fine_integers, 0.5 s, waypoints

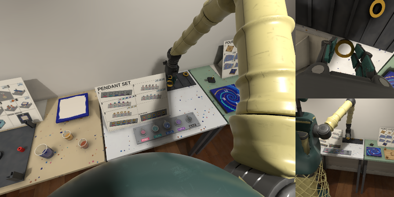R 778 -377 932, 0 0 -100, 2 -100 0, 53. Base. Head -16 51. Camera 124 -22 1639, 60 -17 -78, -28 -96 0
77763,-37743,93167,31394,280,53,5317,0,0,0,-2817,8915

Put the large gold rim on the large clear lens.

62422,-38825,93709,31407,277,-140,4345,-12,2,-6,-2824,8914
